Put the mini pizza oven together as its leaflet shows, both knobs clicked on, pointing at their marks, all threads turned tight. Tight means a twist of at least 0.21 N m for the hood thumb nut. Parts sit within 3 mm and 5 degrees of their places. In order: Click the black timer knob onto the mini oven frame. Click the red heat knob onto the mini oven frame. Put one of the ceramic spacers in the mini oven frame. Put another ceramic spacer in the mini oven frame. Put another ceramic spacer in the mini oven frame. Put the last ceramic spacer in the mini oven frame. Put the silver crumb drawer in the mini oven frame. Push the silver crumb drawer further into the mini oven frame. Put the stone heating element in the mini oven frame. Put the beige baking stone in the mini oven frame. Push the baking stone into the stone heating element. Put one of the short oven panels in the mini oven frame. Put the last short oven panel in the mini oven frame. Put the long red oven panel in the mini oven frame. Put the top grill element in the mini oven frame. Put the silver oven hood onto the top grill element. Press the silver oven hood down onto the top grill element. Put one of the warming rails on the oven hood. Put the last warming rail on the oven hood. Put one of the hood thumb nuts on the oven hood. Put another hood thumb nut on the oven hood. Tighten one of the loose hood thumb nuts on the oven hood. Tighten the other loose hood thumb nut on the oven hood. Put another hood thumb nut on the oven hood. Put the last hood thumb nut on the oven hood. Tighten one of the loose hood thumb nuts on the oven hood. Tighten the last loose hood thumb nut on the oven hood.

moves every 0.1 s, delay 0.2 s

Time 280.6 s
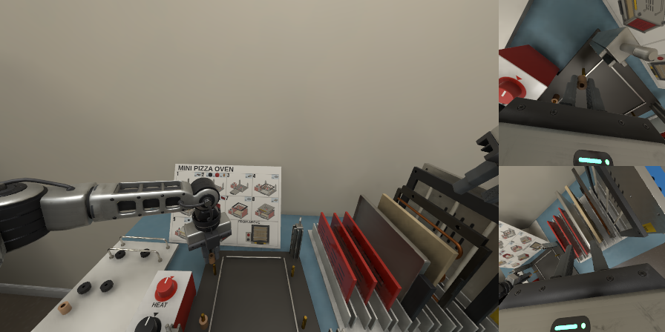C523 R601541316502589545589519458030e631527237 L477610337499600500589501546018e415541304 E502523

hold
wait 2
L500500500
L500502501
L500504501
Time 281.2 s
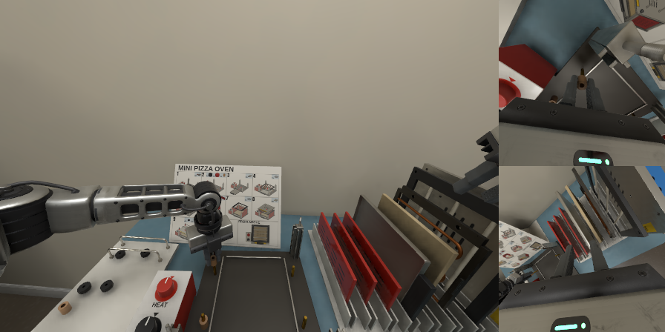C523 R601541316502589545589519458030e631527237 L477611337499600500589501546018e415542304 E502523

L500505500
L501505500
L500505500
L500506500
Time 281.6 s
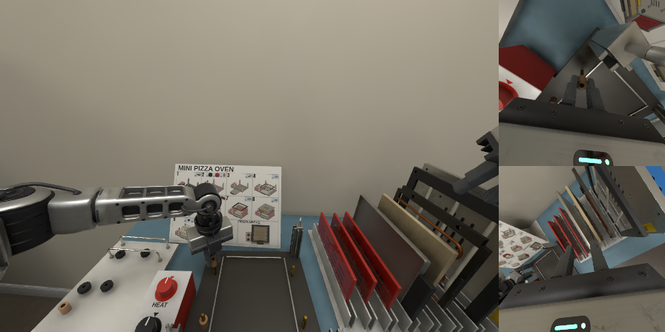C523 R601541316502589545589519458030e631527237 L478613337499600500589501546018e415543304 E502523

L500506500
L500506500
L500505500
L500505500
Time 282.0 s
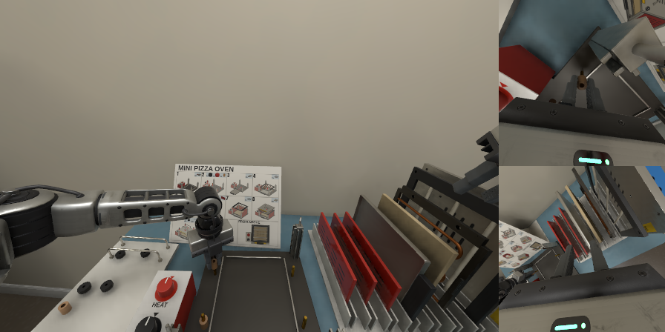C523 R601541316502589545589519458030e631527237 L478615337499600500589501546018e416544304 E502523

L500505500
L500506500
L500506500
L500506500
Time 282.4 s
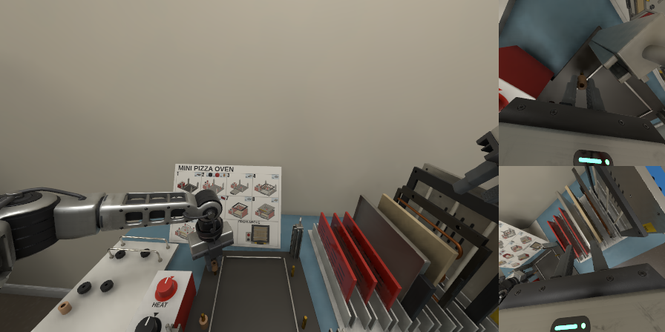C523 R601541316502589545589519458030e631527237 L478618337499600500589501546018e416545304 E502523

L500505500
L500505500
L500505500
L500505500
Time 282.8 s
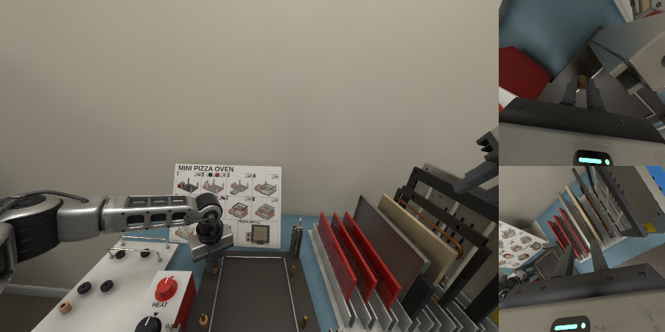C523 R601541316502589545589519458030e631527237 L477620337499600500589501546018e416547304 E502523

L500505500
L500505500
L500505500
L500503500500500499510
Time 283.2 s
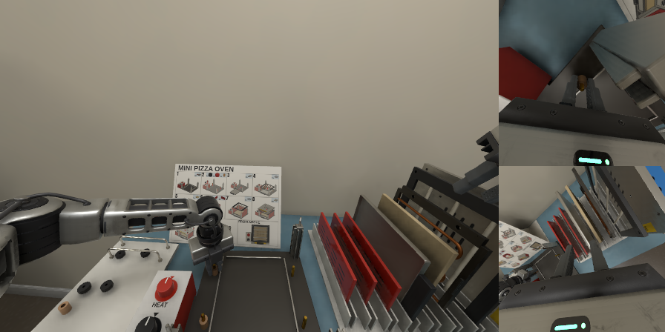C523 R601541316502589545589519458030e631527237 L477622337499600500589501546018e416548304 E502523

hold
L500500500
hold
hold
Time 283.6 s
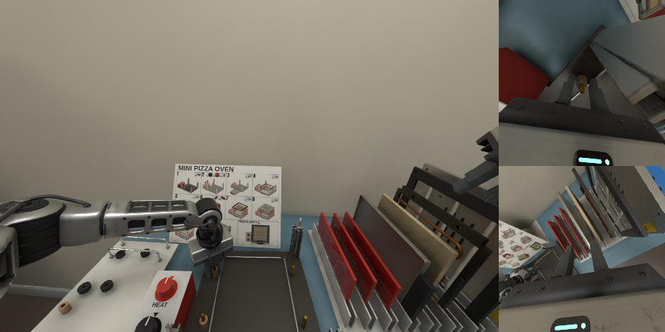C523 R601541316502589545589519458030e631527237 L477623337500600500589500546028e416548304 E502523

hold
L500495500
L500488500e499489501
L500475500e498483501
L500465500500502501507e497482500
L500457500500504501500
L499455499500506500500
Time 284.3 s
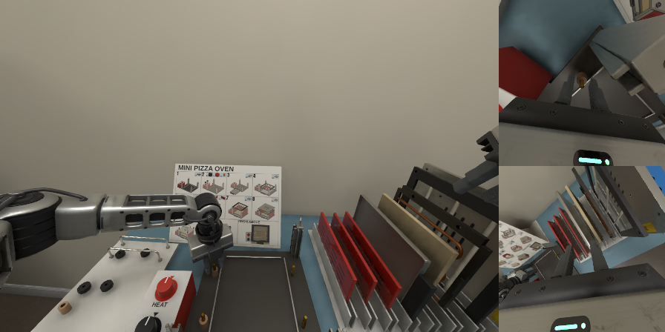C523 R601541316502589545589519458030e631527237 L477613337500600500589500545035e415542304 E502523

L495458496500508500500
L488464491500509500500
L477476482500509500500
L468488474499509500500
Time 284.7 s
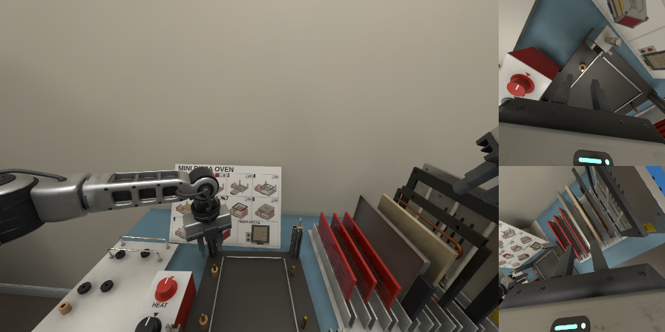C523 R601541316502589545589519458030e631527237 L476597336500600501593500537035e411535302 E502523

L462496470500509500500
L459500468500509500500
L458504468499509500500
L459508469499509501500
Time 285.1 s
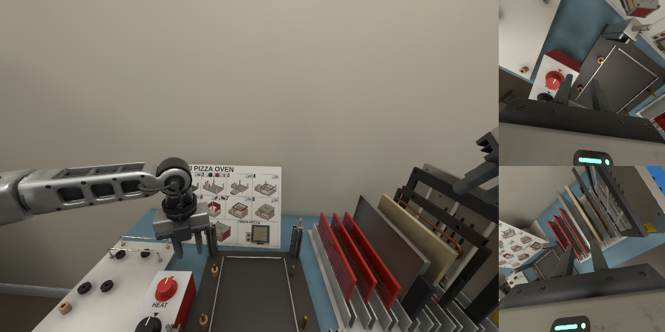C523 R601541316502589545589519458030e631527237 L459592323500600501598499522035e395534289 E502523

L461514469499509501500
L463519470500509500500
L464523472500508500500
L465524473499508501500
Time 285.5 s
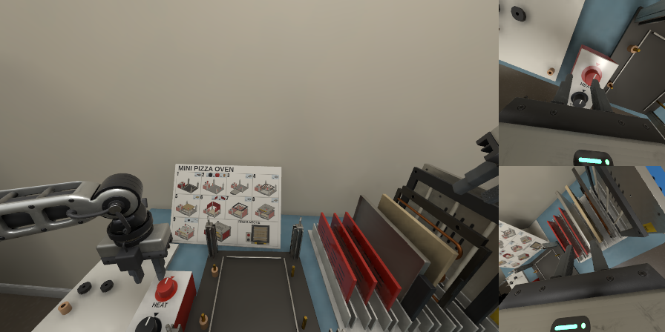C523 R601541316502589545589519458030e631527237 L444597312500600501599500510035e381537271 E502523

L470524477499507501500
L477523482500506500500
L486518489
L494511495
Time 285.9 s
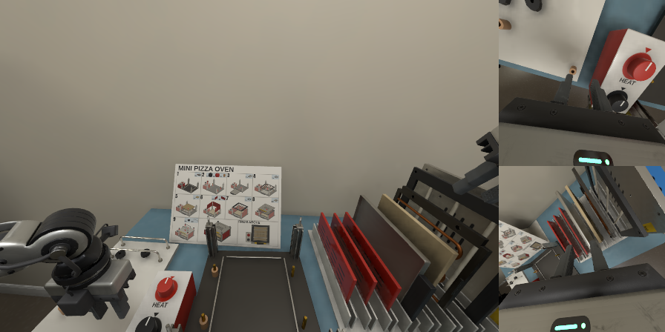C523 R601541316502589545589519458030e631527237 L430607301500600500600500499035e374540254 E502523

L499505499
hold
hold
hold
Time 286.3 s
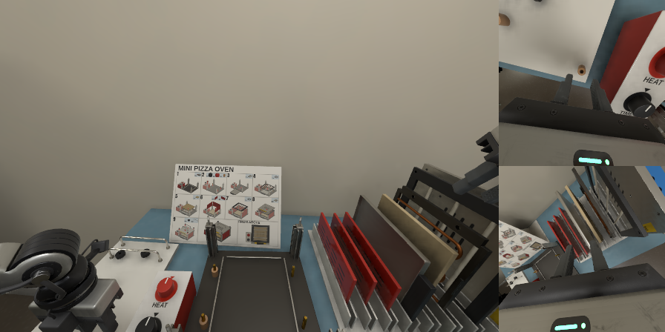C523 R601541316502589545589519458030e631527237 L428611299500600501600500497035e374541253 E502523

L500505501500501500500
L499511501
L499519501
L500524501
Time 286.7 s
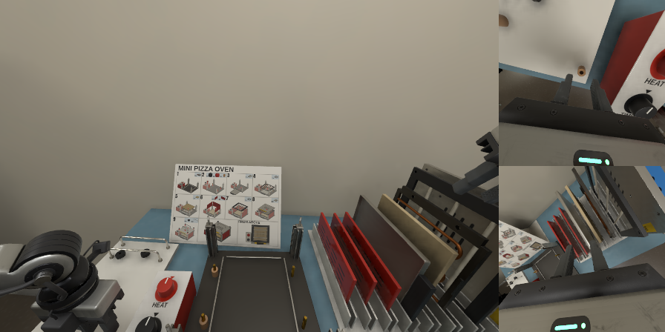C523 R601541316502589545589519458030e631527237 L428613299500600500600500496035e374541253 E502523

L500523500
L500520500
L500513500500500500500
L500507500
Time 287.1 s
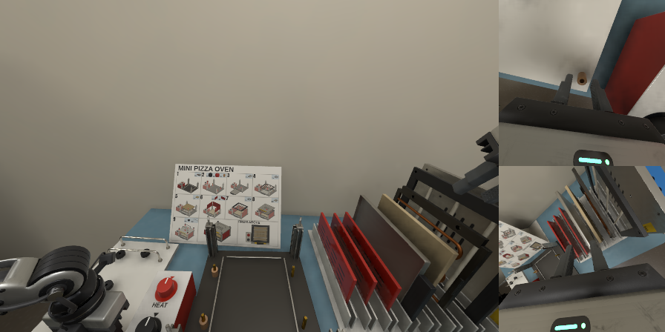C523 R601541316502589545589519458030e631527237 L428623299500600500600500497035e375543256 E502523

hold
hold
L500500500500500500465
hold
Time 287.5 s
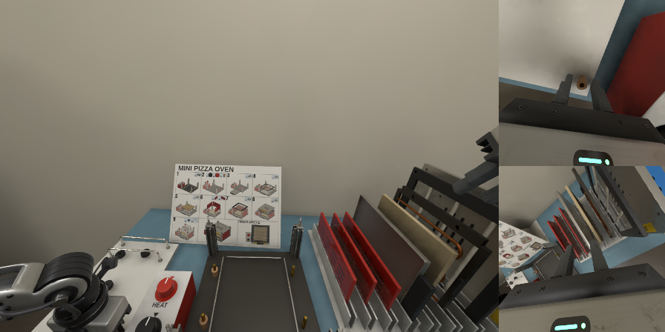C523 R601541316502589545589519458030e631527237 L428625299500600500600500496035e375544257 E502523

hold
hold
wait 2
L500494500
L500486500
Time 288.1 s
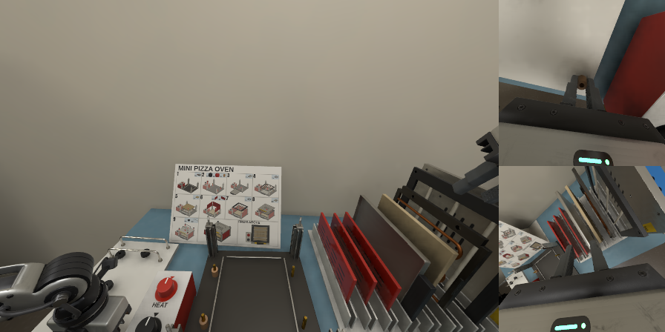C523 R601541316502589545589519458030e631527237 L428625299500600500600500497017e375544257 E502523

L502473501
L506463502
L513457504e501490507
L520456507e504489518
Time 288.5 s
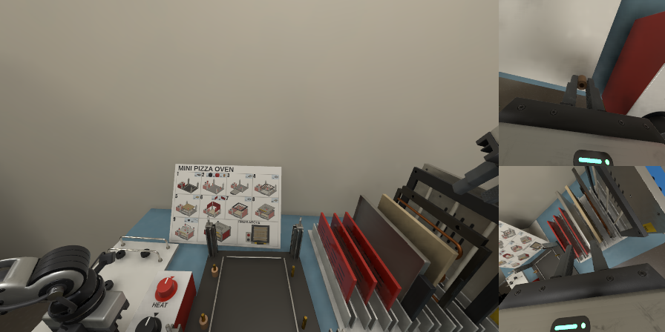C523 R601541316502589545589519458030e631527237 L428616300500600500600500496017e375542255 E502523

Re500501500 L527460510e509489529
L533468511
L541480514
L548491517
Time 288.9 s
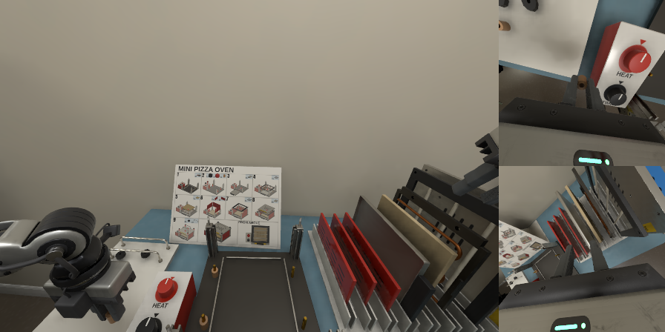C523 R601541316502589545589519458030e631527237 L440597303500600500600500496017e378537266 E502523

L552497518
L553499518e540495549
L553500518e543495544
L553501518e546496539
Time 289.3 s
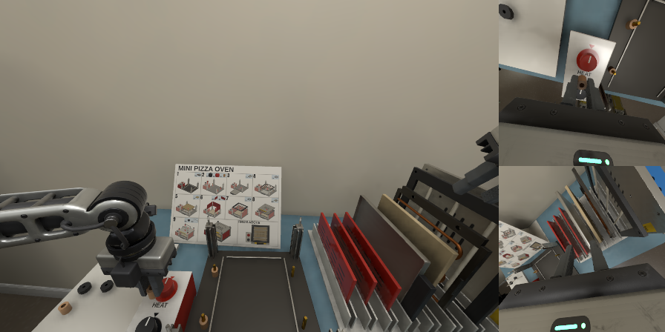C523 R601541316502589545589519458030e631527237 L459595310499600500600501496017e393535288 E502523

L553501518
L553502518
L553506518
L553509519
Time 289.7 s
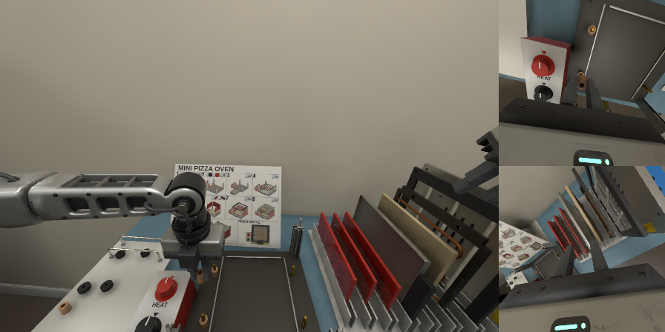C523 R601541316502589545589519458030e631527237 L482595317499600500600501497017e414534303 E502523

L552511519
L551512518
L550512518
L549512518
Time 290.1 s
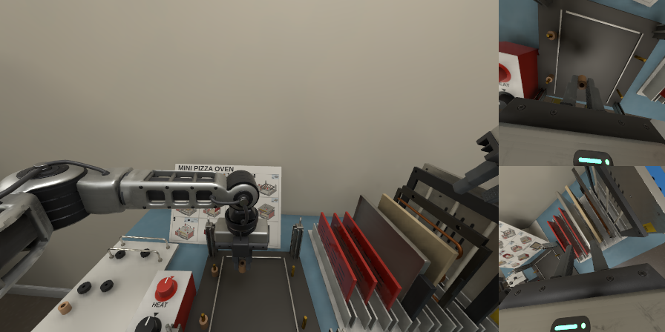C523 R601541316502589545589519458030e631527237 L504599325499600499600501497017e437537310 E502523

L549512518
L547513518
L537515515
L525517510
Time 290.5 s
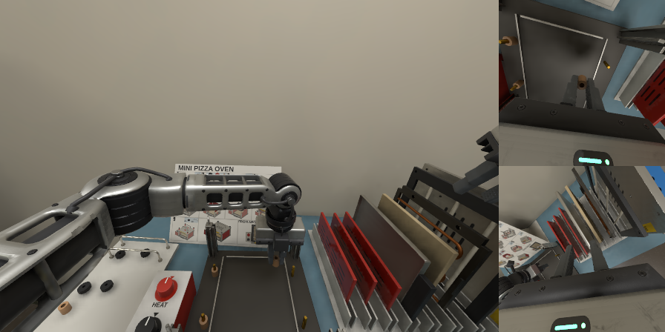C523 R601541316502589545589519458030e631527237 L526604331499600499600501497017e461541309 E502523

L512515506
L502511503
L499506502
L499502501
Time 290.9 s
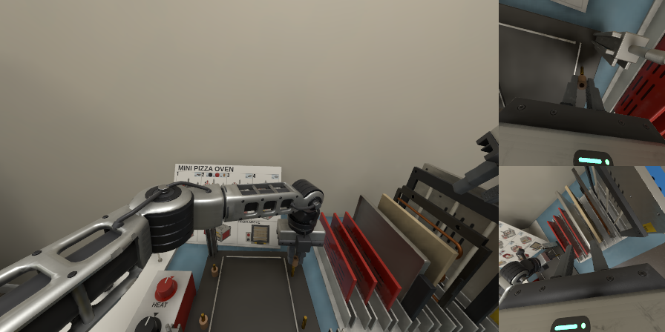C523 R601541316502589545589519458030e631527237 L536610335500600500600500497017e470545307 E502523

hold
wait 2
L500501500
L500503500
L500505499
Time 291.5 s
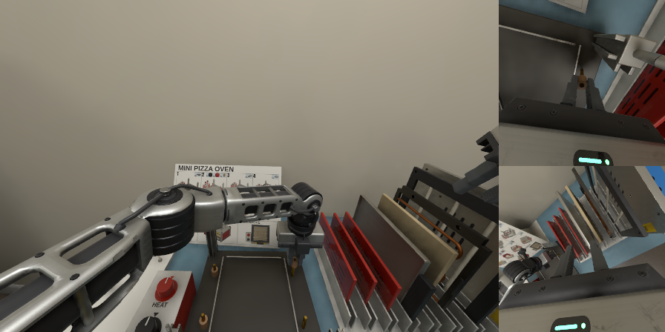C523 R601541316502589545589519458030e631527237 L536611335500600500600500496017e470546307 E502523

L500505500
L500505500
L500505500
L500506500
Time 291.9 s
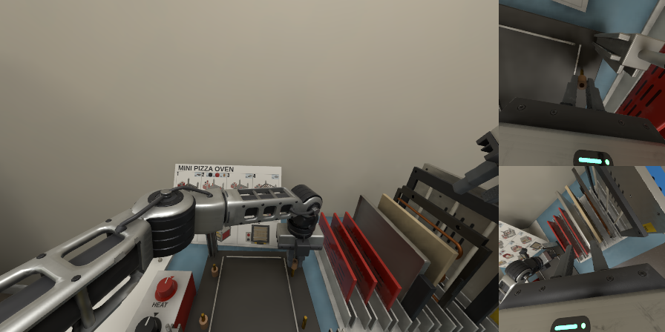C523 R601541316502589545589519458030e631527237 L536613335500600500600500496017e470547307 E502523

L500506500
L500505500
L500505500
L500505500
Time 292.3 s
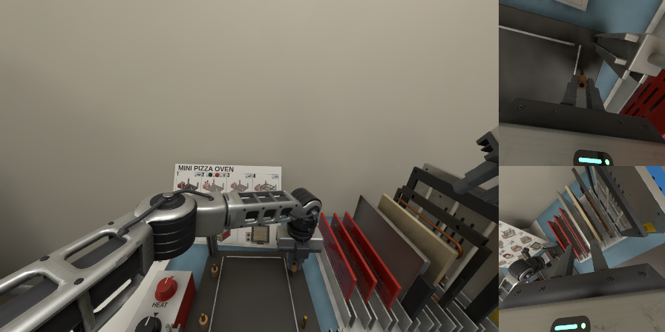C523 R601541316502589545589519458030e631527237 L536616335500600500600500496017e470548307 E502523

L500506500
L500506500
L500505500
L500505500
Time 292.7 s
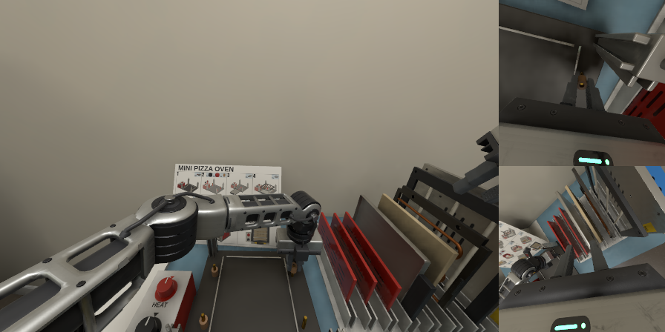C523 R601541316502589545589519458030e631527237 L536618335500600500600500496017e471549306 E502523

L500505500
L500505500
L500505500
L500506500
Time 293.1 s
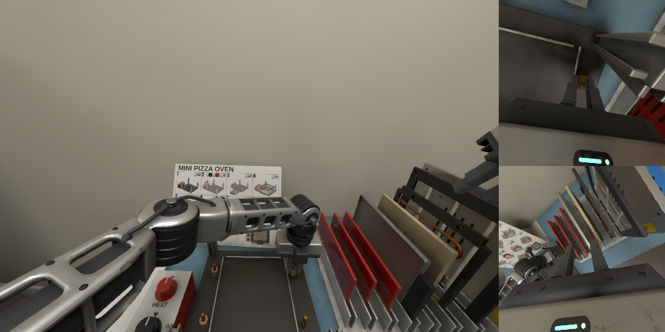C523 R601541316502589545589519458030e631527237 L536620335500600500600500496017e471550306 E502523

L500505500
L500504500
L500504500500500500511
hold
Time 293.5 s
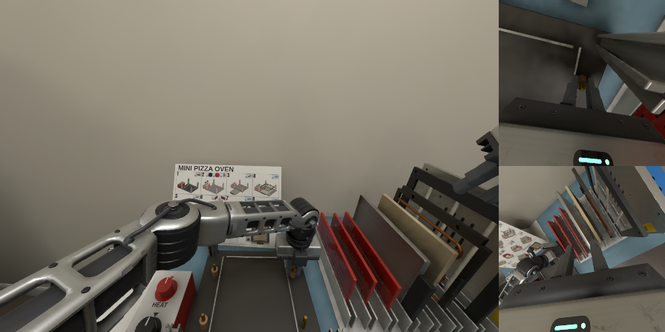C523 R601541316502589545589519458030e631527237 L536622335500600500600500497017e471552306 E502523

hold
hold
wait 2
L500494500
L500486500
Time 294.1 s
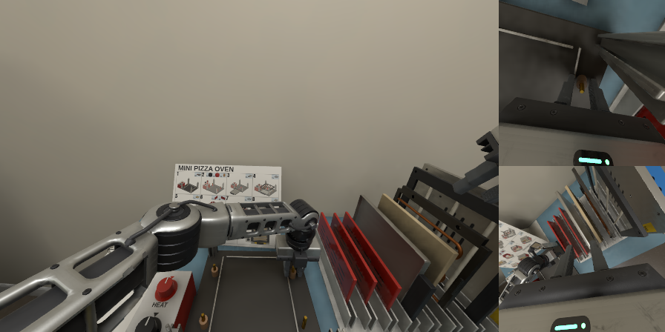C523 R601541316502589545589519458030e631527237 L536623335500600500600500497028e471552305 E502523

L500473500
L500462500500500500507
L498454500500499500500
L494454499
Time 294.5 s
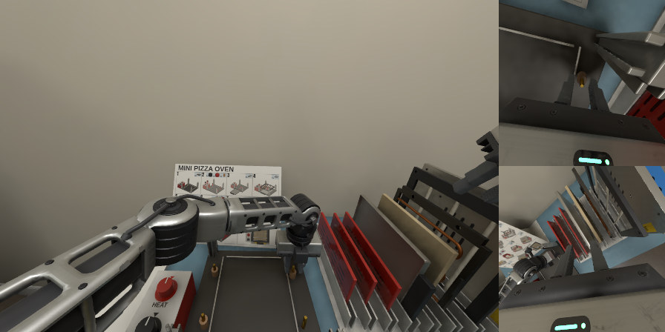C523 R601541316502589545589519458030e631527237 L536615335500600500600500496028e470546307 E502523

L481464497
L467477495500499500500
L454489494
L445497493499499500500
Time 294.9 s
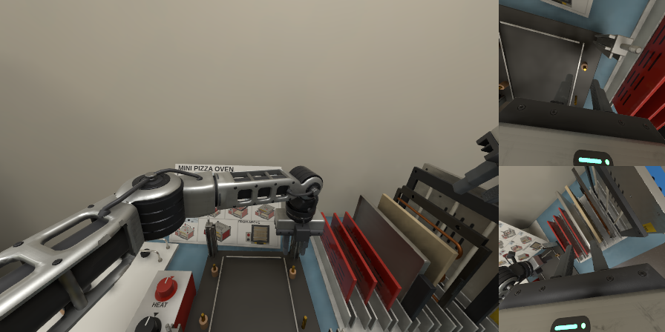C523 R601541316502589545589519458030e631527237 L530598334500600501600500497035e459537310 E502523

L442501492
L443501491
L444501491499499501500e447496490
L444501492e449495486
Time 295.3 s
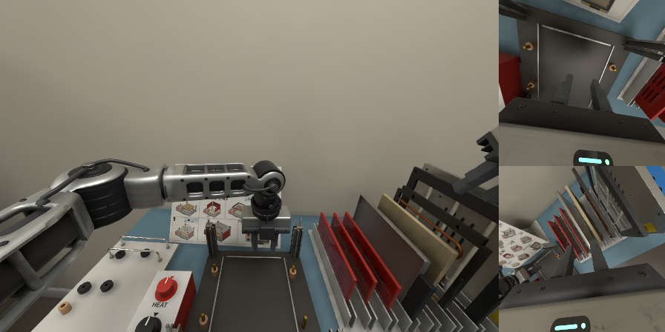C523 R601541316502589545589519458030e631527237 L507596331500600501600500499035e434536310 E502523

L444501492500499500500
L443501492500499500500
L443501492
L444501492499499501500
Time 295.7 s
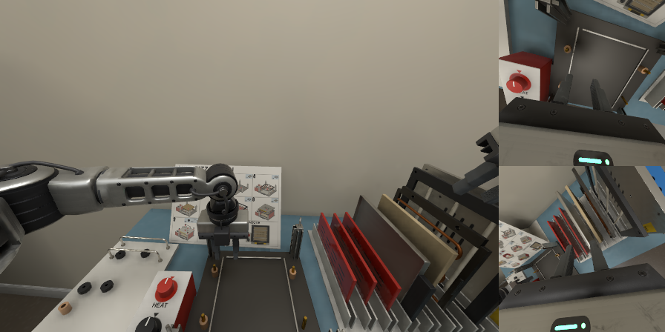C523 R601541316502589545589519458030e631527237 L483596328501600501600499500035e411535302 E502523

L444501492
L444500492
L444500492500499500500
L444500492
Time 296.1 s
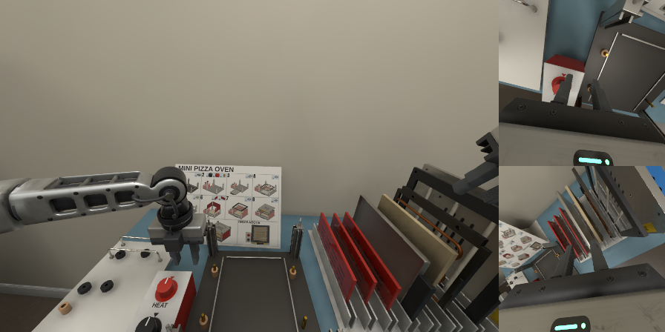C523 R601541316502589545589519458030e631527237 L458596325500600500600500501035e393536288 E502523

L444500492499499501500
L445500492499499501500
L444500492
L442501492500499500500
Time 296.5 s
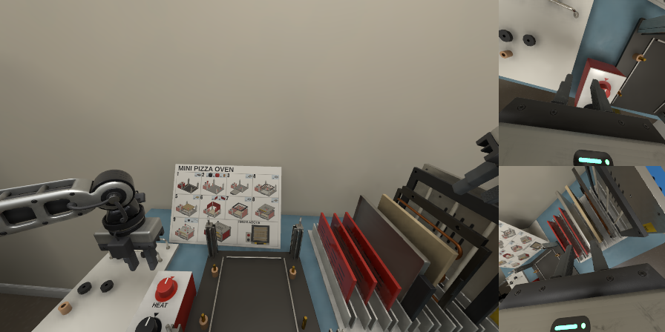C523 R601541316502589545589519458030e631527237 L434596322500600500600500503035e380538270 E502523

L443502492
L445504492500499501500
L448512493500499501500
L452520493
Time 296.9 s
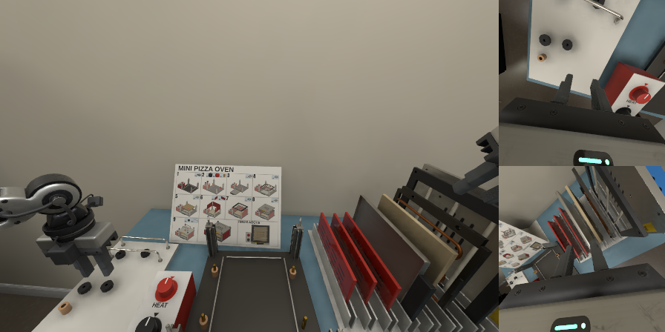C523 R601541316502589545589519458030e631527237 L407597318501600500600499504035e374539253 E502523

L460526494500499501500
L469528496
L482523497
L492514499
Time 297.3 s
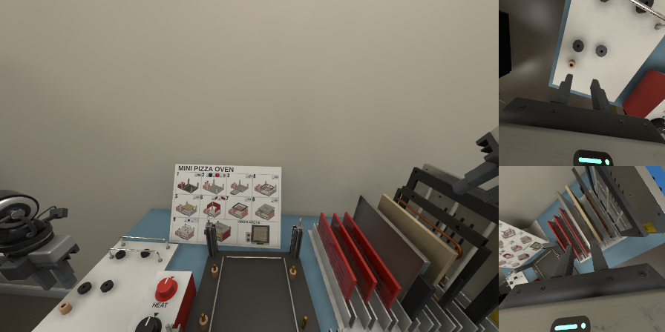C523 R601541316502589545589519458030e631527237 L389607316500600500600500505035e373540246 E502523

L498506500
hold
hold
hold
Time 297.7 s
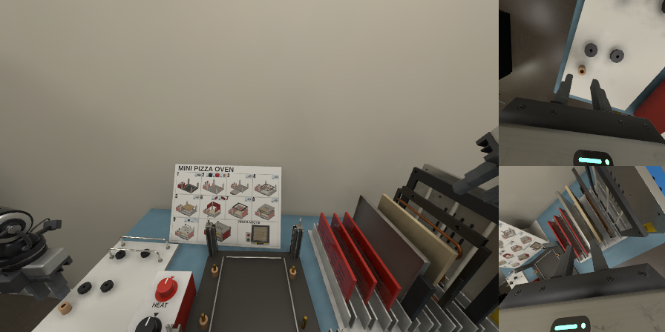C523 R601541316502589545589519458030e631527237 L387611315500600500600500505035e373540246 E502523

L500505500
L500511501
L500519501
L500524501
L500524501
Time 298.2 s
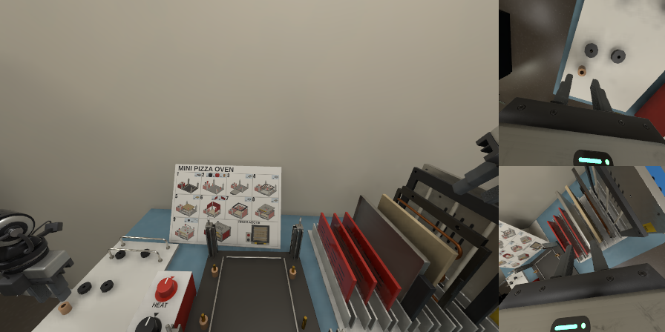C523 R601541316502589545589519458030e631527237 L387616316500600500600500505035e373541247 E502523

L500520500
L500513500
L500507500
hold
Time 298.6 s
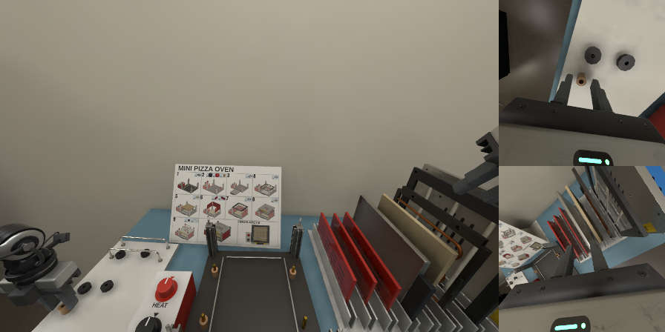C523 R601541316502589545589519458030e631527237 L387624316500600500600500505035e373542250 E502523

hold
L500500500500500499465
hold
hold
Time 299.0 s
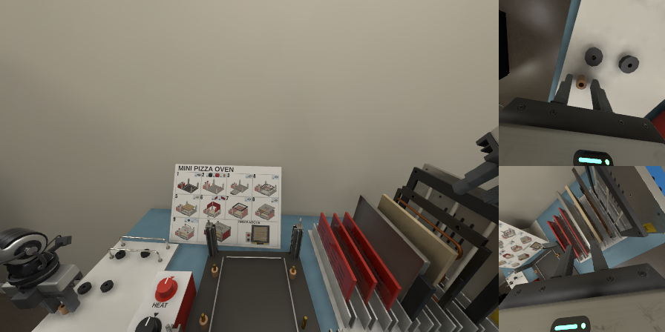C523 R601541316502589545589519458030e631527237 L387625316500600500600500505035e374542250 E502523

hold
hold
hold
L500495500
L500488500
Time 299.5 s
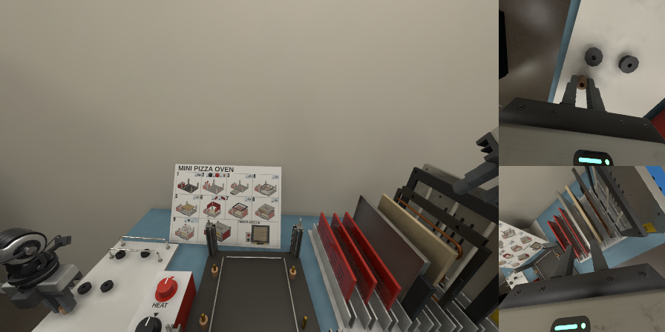C523 R601541316502589545589519458030e631527237 L387625316501600500600499505018e374542250 E502523

L502477500
L507469500
L519468499499502500500
L531470498499504500500
